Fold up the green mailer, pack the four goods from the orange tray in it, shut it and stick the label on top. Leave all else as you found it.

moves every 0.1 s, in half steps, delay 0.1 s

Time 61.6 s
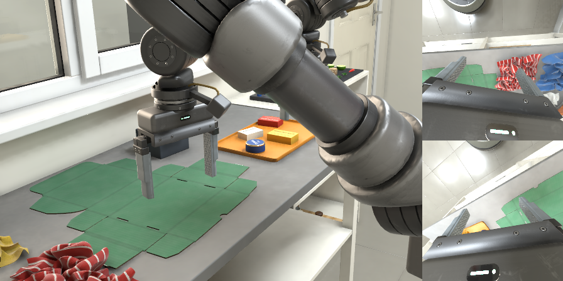C520 R548584524500600500421500438110e614498507 L484584433500600500421500438110e494506371

hold
R500496500 L500496500
R500486500e500486500 L500486500e500486500
R500472500e500470500 L500472500e500472500
R502458500e500458500 L502458500e500458500
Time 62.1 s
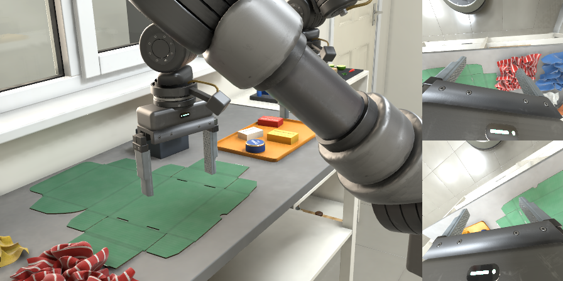C520 R548582524500600500421500438110e614497507 L484582433500600500421500438110e495505371

R502450500e502454498 L502450500e502454500
R500446500e502452496 L502446500e504450500
R500448500e500454498 L500448500e504452500
R500454500e500456500 L500454500e502456500
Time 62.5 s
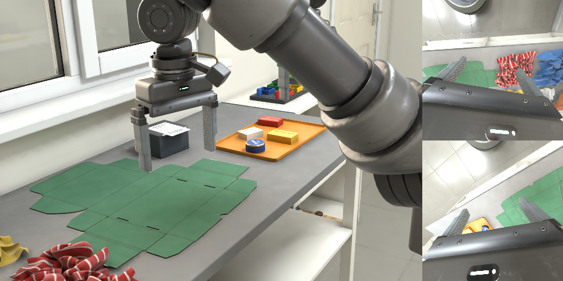C520 R548571524500600500421500438110e615488506 L484571433500600500421500438110e495495371

R500456500e500456500 L500456500e500456500
R500458500e500456500 L500458500e498456500
R502458500e500456502 L500458500e498458500
R502458500e500456502 L500456500e500458500
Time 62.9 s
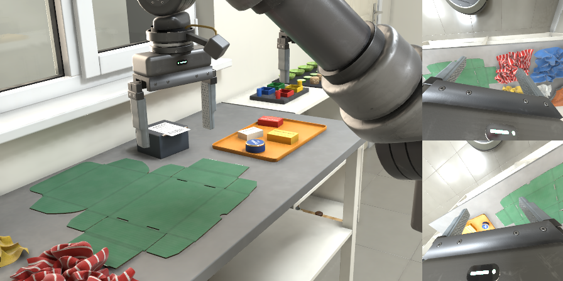C520 R548562524500600500421500438110e615479506 L484562433500600500421500438110e495486371

R500456500e500456500 L500456500e500456500
R500456500e500456500 L502456500e500456500
R500456500e500456500 L502456500e500456500
R500460500e500458502 L500460500e498458500
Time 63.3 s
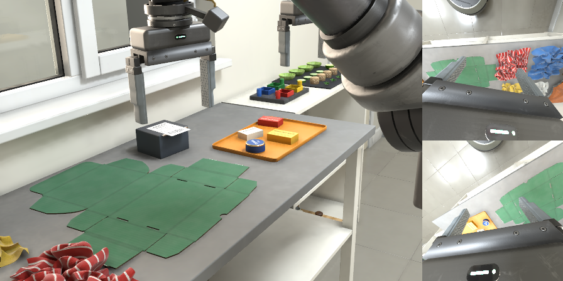C520 R548553524500600500421500438110e615470506 L484553433500600500421500438110e495477371

R500472500e498464506 L500472500e494466500
Re498478506 L500486500e494480500
hold
hold
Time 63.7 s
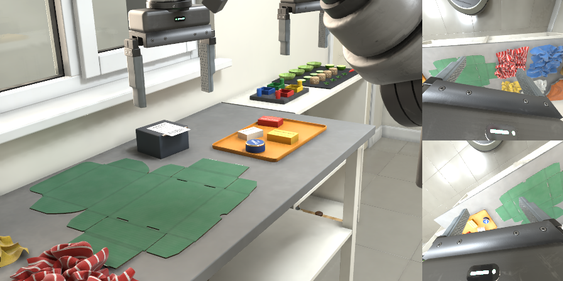C520 R548548524500600500421500438110e614463507 L484548433500600500421500438110e494470371

hold
R502496500
hold
B500500497
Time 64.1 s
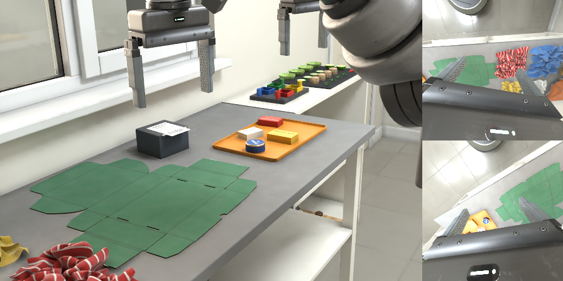C520 R548548524500600500421500438110e614463507 L484548433500600500421500438110e494470371

B500500484
B500500467
R504500504 L502500504 B500500456
B500500459
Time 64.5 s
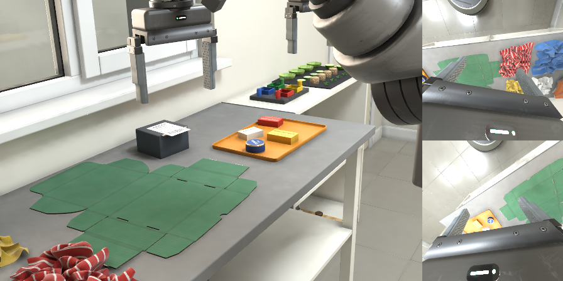C520 R554548528500600500417500444110e618463507 L485548441500600500417501444110e492470377

L504498504 B500500473
B503500491
R494498492 L496500492 B512500501
B525500502
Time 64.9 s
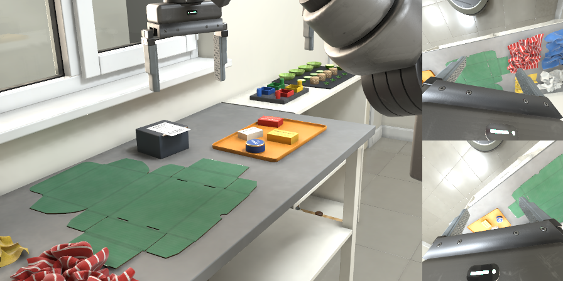C520 R563548534499600500414500449110e626462508 L488548452500600500414500449110e489470389

B538500501
B549500500
B557500500
B561500500
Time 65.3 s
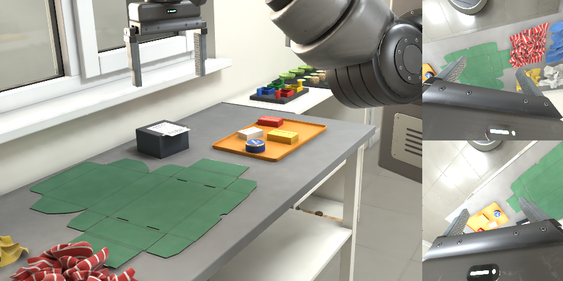C520 R553548548500600500414500449110e618462521 L478548467500600500414500449110e482470401

B562500500
B558500500
B551500500
B542500500
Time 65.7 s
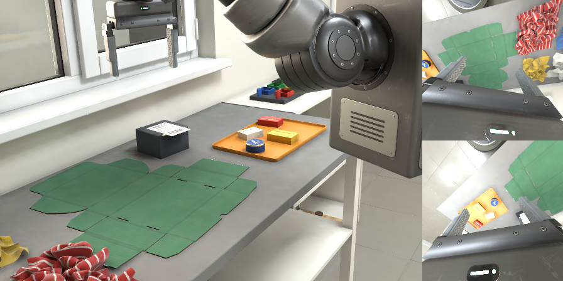C520 R539549571500600500414500449110e605463543 L464549489500600500414500449110e468470424

B530500500
B516500500
B505500503
R504494488 B499500513
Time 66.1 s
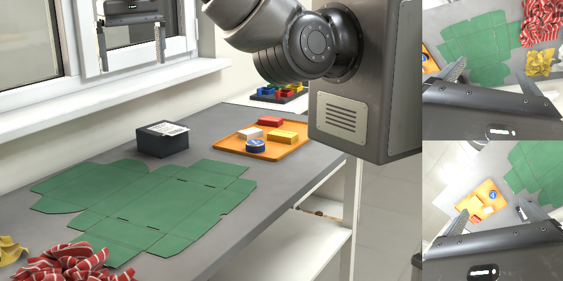C520 R534549582500600499414500449110e598463555 L458549500500600500414500449110e461470436

B499500527
L498500496 B500500541
R494502502 B500500552
B500500562
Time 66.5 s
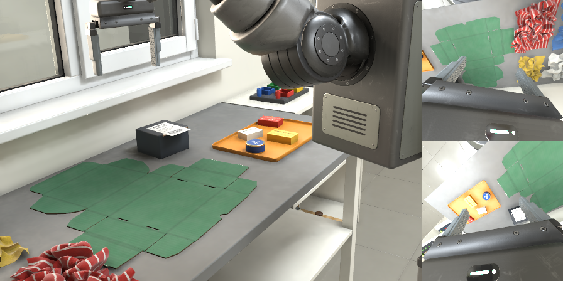C520 R524548574500600500419500441110e591462555 L457548485500600500419500441110e464470426

R498498496 L500500496 B500500568
R502496494 B500500573
B500500573
L502498498 B500500572
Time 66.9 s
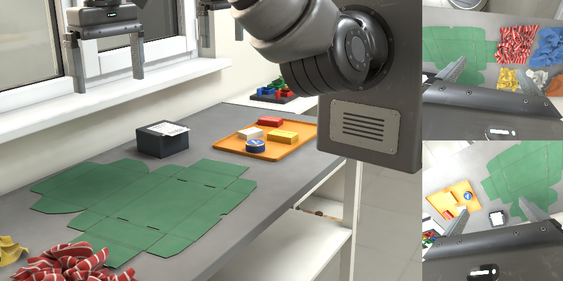C520 R502548556500600500433500426110e573463552 L455548456500600500433500426110e474470400

B500500568
L500500502 B500500560
B500500551
B500500539
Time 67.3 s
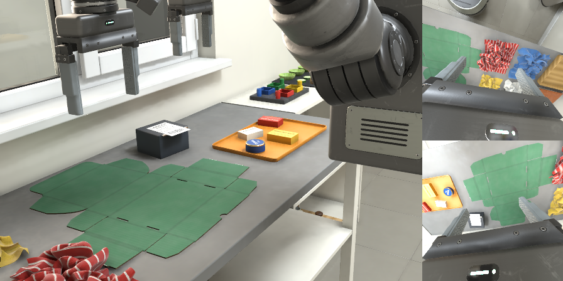C520 R485548536500600500449500414110e555463546 L459548428500600500449500414110e490470376

R502500504 L502498504 B500500526
B500500512
R502502506 L500500508
L500500506
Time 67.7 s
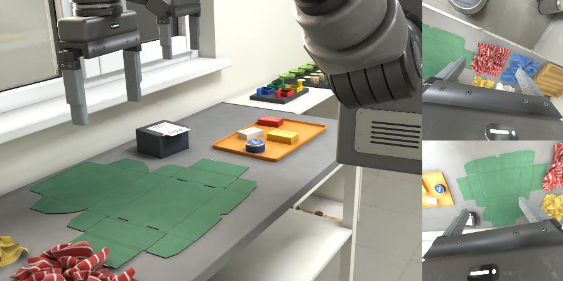C520 R481548528500600500455500411110e548463542 L462548419500600500455500411110e498470368

hold
hold
hold
R494524504500532500500
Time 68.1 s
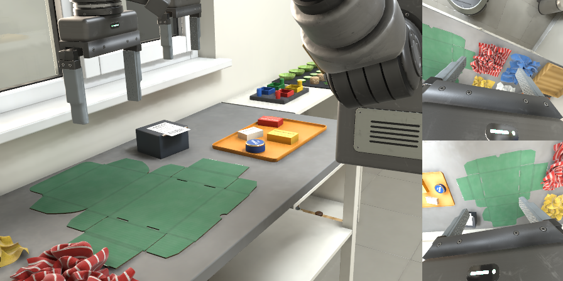C520 R481548529500600500455500411110e548463542 L462548420500600500455500411110e497470368

R490550512500564500500
R485566517500580500500
R483564517500582500500
R485566515500584500500
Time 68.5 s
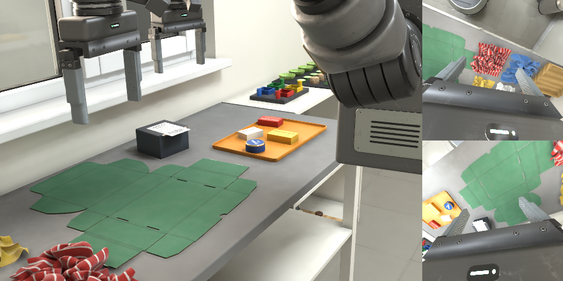C520 R479558531500600500421500439110e544468546 L462548420500600500455500411110e497470368

R487564514500584502500
R487564514500586502500
R485564515500586500500
R485566515500584500500
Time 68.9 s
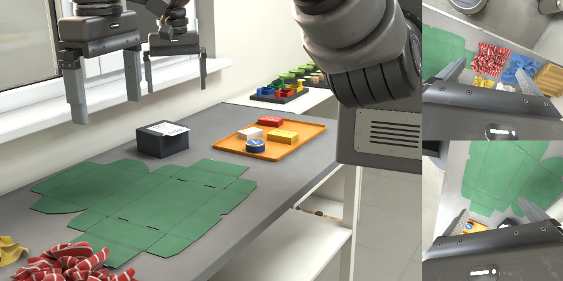C520 R476572534500600500400500495110e536478553 L462548420500600500455500411110e497470368

R485566515500584500500
R485564515500584500500
R485564515502586500500
R485564513502584500500
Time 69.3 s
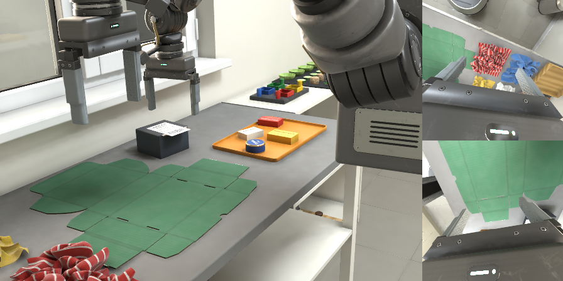C520 R473585538500600500415500553110e530491558 L462548420500600500455500411110e497470368

R485566513500584502500
R485566515500584504500
R485566515500586504500
R485566513500586504500
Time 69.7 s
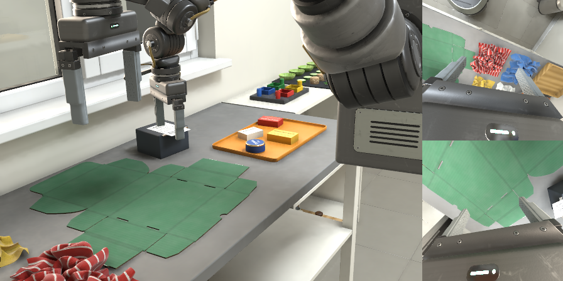C520 R470599541499600500461499592110e525505562 L462548420500600500455500411110e497470368

R485564515500584504500
R485562513500584506500
R485560513502582506500
R488556512502570504500
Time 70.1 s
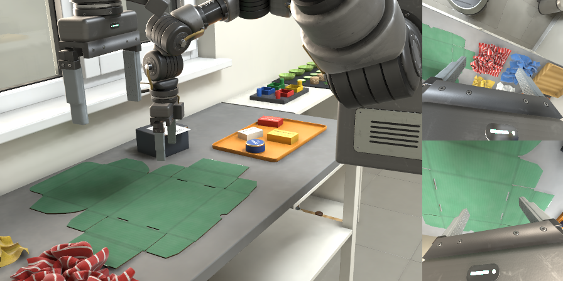C520 R467613543497600501522500598110e523519564 L462548420500600500455500411110e497470368

R492552510500554502500
R496548506500530502500
R496546504
R498544502
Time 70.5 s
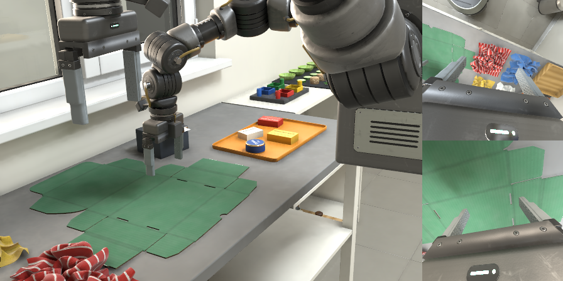C520 R465623545496600503552500585110e521529563 L462548420500600500455500411110e497470368

R500538500
R502524500
hold
R500500500
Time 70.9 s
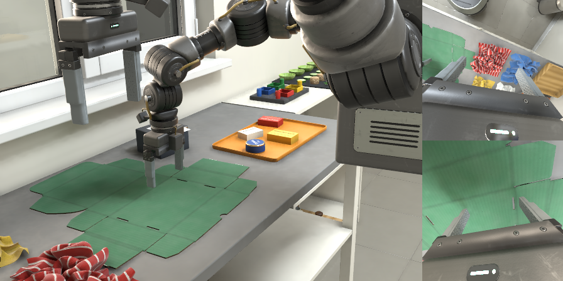C520 R465630545496600503552500586110e520535562 L462548420500600500455500411110e497470368

hold
hold
L497510472508494500470e517510467
L492520442516488501500e533532427
L493536418524484501500e542558395
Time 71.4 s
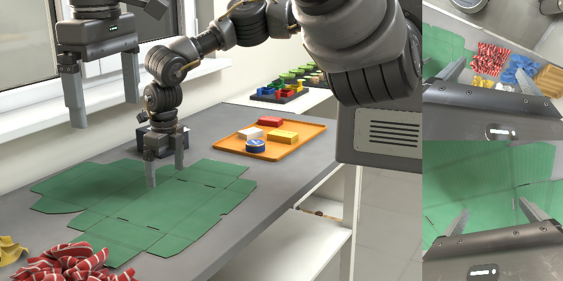C520 R465630546496600503552500586110e520535562 L461550417500600503457503410108e498470366

L495554412530484501500e540592381
L501576432534488497500e532616385
L505592460536494495500e522636403
L510600498536502493500e507646424
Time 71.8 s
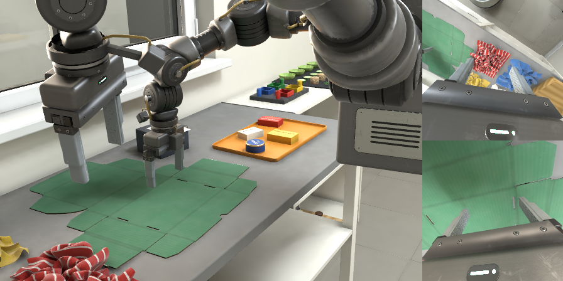C520 R465630545496600503551500586110e520535562 L461562401500597526466524409080e506488343

L513602529534508493500
R500500502 L516594557530514495500
L519584573528520495500e464632499
L521570585524522497500e451664516
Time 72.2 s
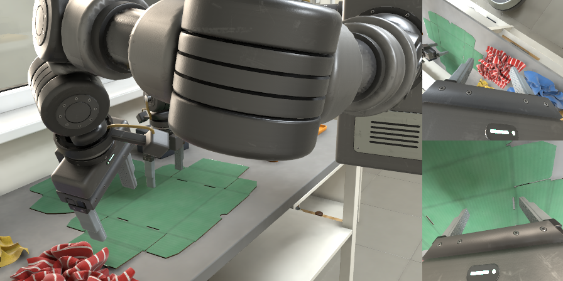C520 R465630545496600503551500586110e520535562 L463582408506587548462547420080e505517332

L521560593522524499500e445656534
L522548599518528501500e444620550
L526540603516530501500e444582556
L532530607514532505500e442558562
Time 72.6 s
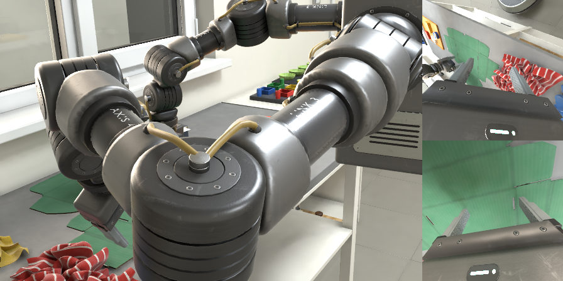C520 R465630545496600503551500586110e520535562 L468594427518579559449558437080e495547338

L534526607512534506500e439542568
L538520607512536508500e437528574
L540516604510538508500e437518580
L544512602508542512500e435506588
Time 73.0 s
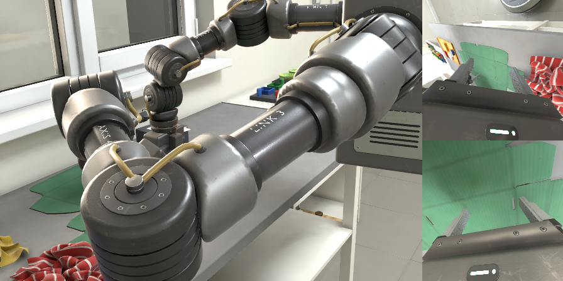C520 R465630545496600503552500586110e520535562 L475599450529575559432560457080e482557352

L548508600505544516500e432496600
L551506594501546520500e434484608
L551506586497548524500e438474616
L547506572495548526500e446462618
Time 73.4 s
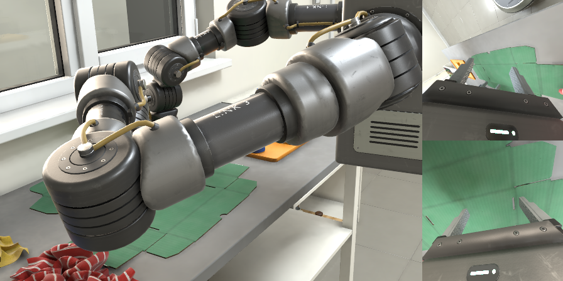C520 R465630545496600503551500586110e520535562 L485601470538578550416551484080e468556372

L542508562493548528500e454450618
L532508547491546530500e464440613
L525508537491544532500e472432611
Re500494500 L515508525489542536500e484422603
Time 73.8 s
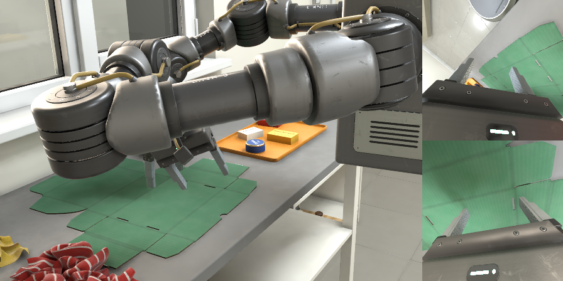C520 R465630545496600503551500586110e520535562 L493603482535588533406533512080e458547397

L503508514485540537500e490416602
L490504506483538539500e500406596
L480504499481536539500e512404597
L474502499480534541500e520404595
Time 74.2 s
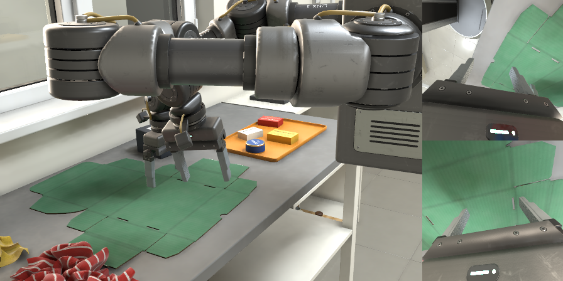C520 R465630545496600503551500586110e520534562 L492605485516598515408510537080e456529418

L474504507481532539500e530410601
L495522536487520526500e536450609
L517538571e534500609
L535550591e532532605
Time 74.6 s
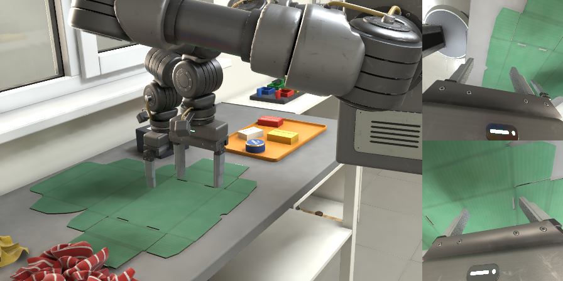C520 R465630545496600503551500586110e520534562 L490608489496600503415495553080e461513439

L539552592500498500500
L537548583
L533544573
L526542553502498500500
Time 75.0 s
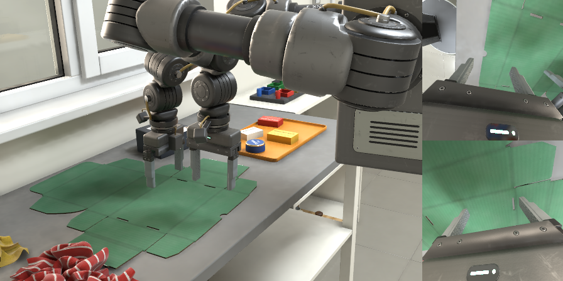C520 R465630545496600503551500586110e520534562 L497618508496600502415495552080e468521459

L517540533
L507540516
L502538506
L500526500
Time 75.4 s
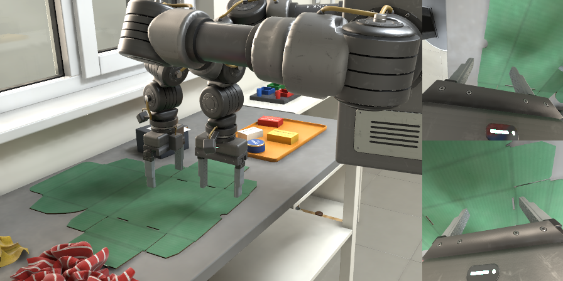C520 R465630545496600503551500586110e520534562 L500627514496600502415495552080e473528467

hold
hold
hold
R500514500 L500506500
R500528502 L500514502
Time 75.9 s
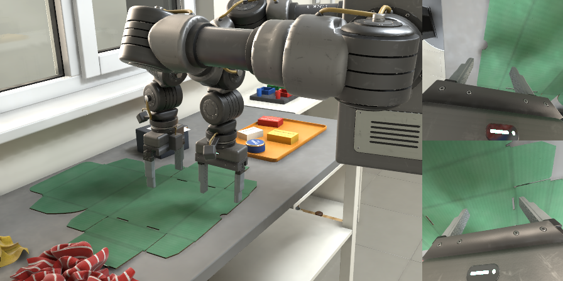C520 R465630545496600503551500586110e520534562 L500629514496600503415495552080e473531468

R500530502 L500518502
R498520502 L498516502
R500516500 L498516502
R502516498 L500514502
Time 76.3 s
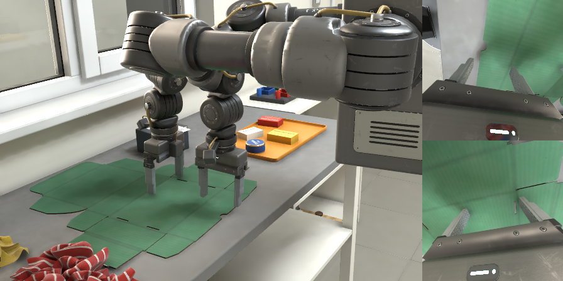C520 R464635546496600503551500586110e520538561 L499632514496600503415495552080e473534468

R500514500 L500510500
R500520500
R500528500
R500532500
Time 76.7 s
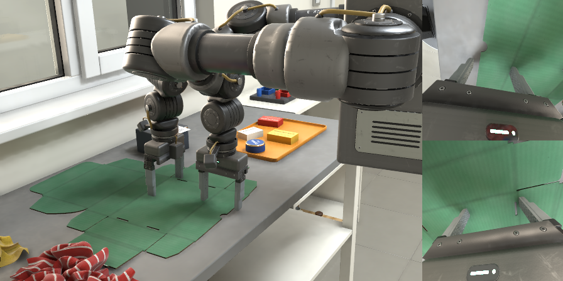C520 R464636546495600503552500586110e520539560 L500634514495600503415495552080e473535468

R500534500
hold
hold
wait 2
L492502504
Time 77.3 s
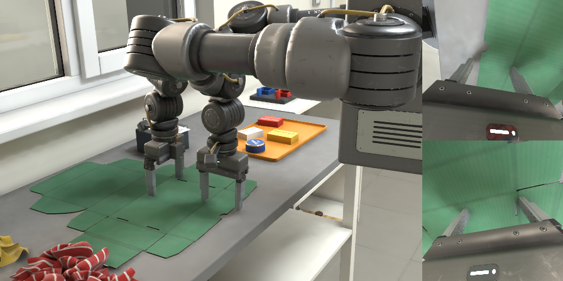C520 R464636546495600503552500586110e520540560 L500634514495600503415494552080e473536468

L490502506
hold
hold
hold
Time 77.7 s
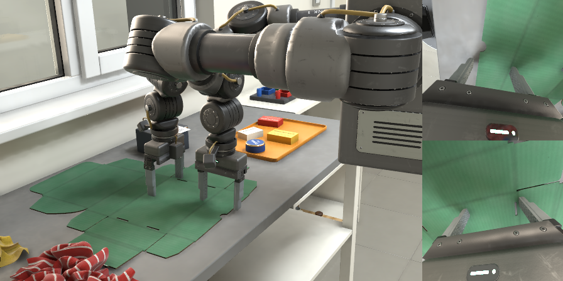C520 R464636546495600503552500586110e520540560 L499634514495600503415494552080e473536468

L496512502
L496520502
hold
L494508504
L488506508
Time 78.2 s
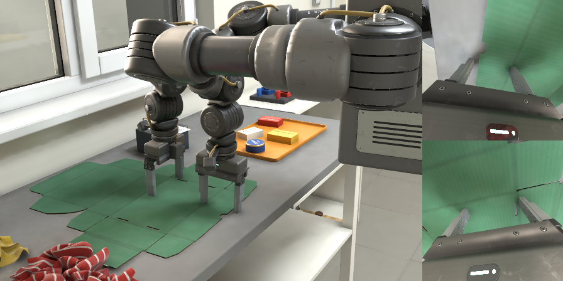C520 R464636546495600503552500586110e520540560 L499636514495600503415495552080e473537468

L482506511
L475506515e502494502
L473504515
hold
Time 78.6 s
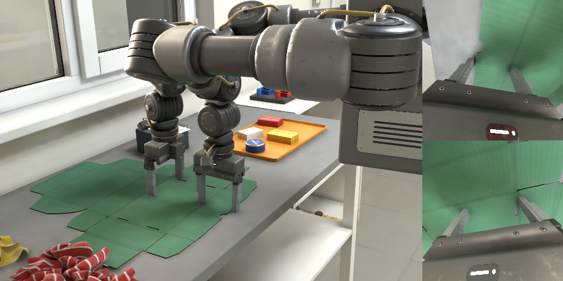C520 R464636546495600503552500586110e520540560 L498636515496600502415495552081e473537469

hold
L484504507
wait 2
L486496507
L486486507
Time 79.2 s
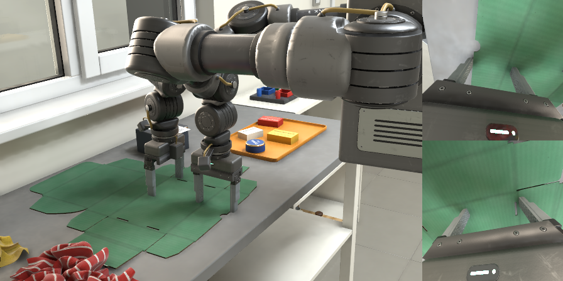C520 R464636546495600503552500586110e520540560 L497636516497600502415496552083e473537469

L484482507
L484484509502498504500
L484486509
L484486509504500504500
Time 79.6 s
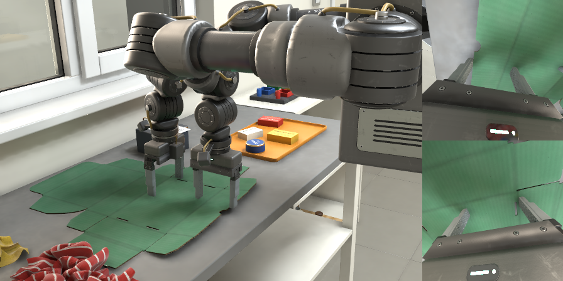C520 R464636546495600503552500586110e520540560 L497633516496600502415496552083e473534469

L482484511504500504500
L482484511504500506500
L482484511504498506500
L482486511
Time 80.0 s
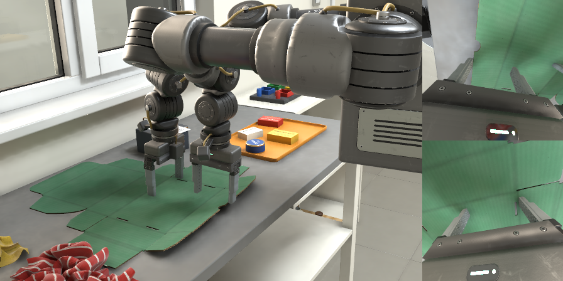C520 R464636546495600503552500586110e520540560 L496630516494600503415493552083e473532468

L490494506504498504500
L502502500504500504500
L512510492504500504500
L520514489502500504470
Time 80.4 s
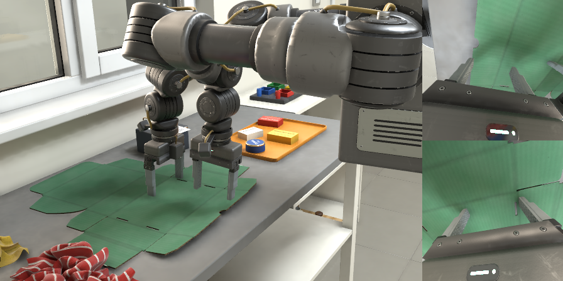C520 R464636546495600503552500586110e520539560 L496628516491599505415490551080e473530468

L518522489502500504500
L514528493504500504500
L510530492504500504500
L508528494e508510510
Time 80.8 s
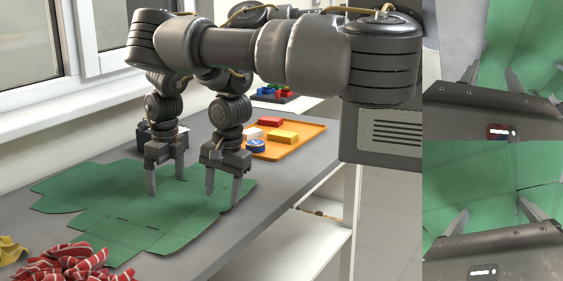C520 R464636546495600503552500586110e520539560 L501632514488599507415486551050e474534469

L502518498e504504506
L496508504500500500500
L484502507500500502500
L476502511502500504500
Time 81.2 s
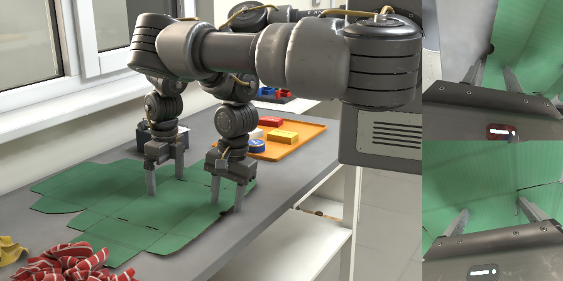C520 R464636546495600503552500586110e520540560 L502635513487599508415484551050e474535470

L478502511
L488500508
L488492508504500506500
L484480509509500514489
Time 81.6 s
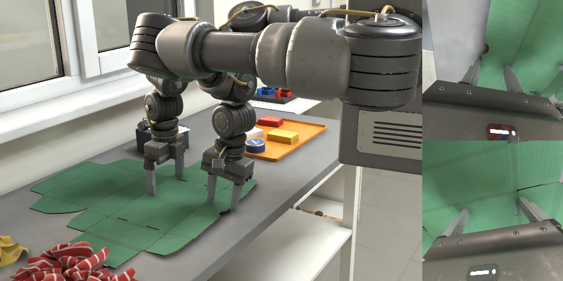C520 R464636546495600503552500586110e520540560 L500635514485598509416483551052e474535470

L480470511515498525500
L475464515519498531500
L465458521521500537500
L455456528521500535491
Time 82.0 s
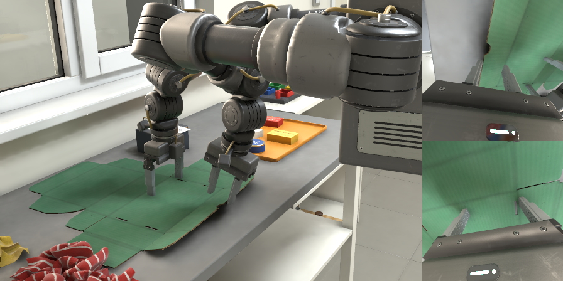C520 R464636546495600503552500585110e520540560 L499629514472594517419467549044e477531473

L443458536521500533500
L437468538517500527500
L433486538511498518500e502488500
L430504539508498510500
